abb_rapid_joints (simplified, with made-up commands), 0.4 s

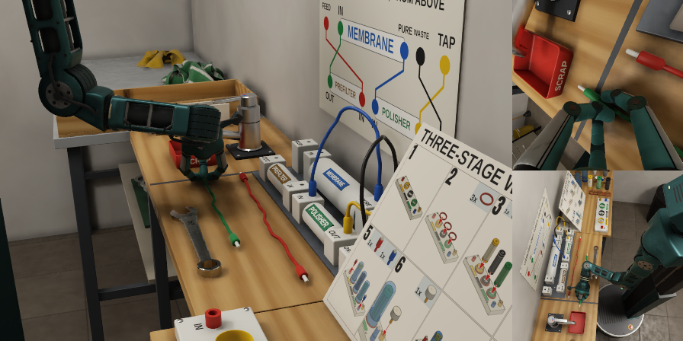R joints 36 -2 85 68 -100 78, 371 4 19, 19 47 -86, -32 -80 -51, 15, tips 0 18 129, 13 7 153, -12 7 153. Torso joints 756. Base. Camera -184 -1300 538, 44 83 -34, 88 -48 -3
MoveAbsJ [35.5,-2.4,85.5,68.4,-100.4,78.3], v10, fine, tool0;
g_MoveTo 14.5;
Set_thumb [0.0,17.7,128.6];
Set_index [12.7,7.3,152.6];
Set_middle [-12.4,7.2,152.5];
Set_torso [756.2];
Set_base [0.0,0.0,0.0];

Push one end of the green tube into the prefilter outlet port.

MoveAbsJ [35.4,-2.4,85.0,68.4,-100.2,78.0], v10, fine, tool0;
g_MoveTo 5.5;
Set_thumb [0.0,17.6,128.3];
Set_index [-6.1,-3.7,141.3];
Set_middle [6.3,-4.3,141.2];
